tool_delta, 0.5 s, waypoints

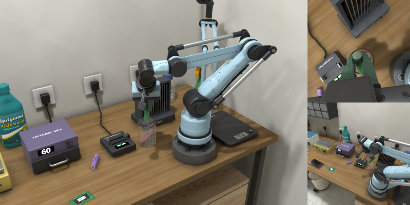R -34 577 1059, -3 88 47, 100 0 5, 17. Camera 738, 0 47 88, 100 1 0

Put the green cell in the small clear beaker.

R479500540500500500483
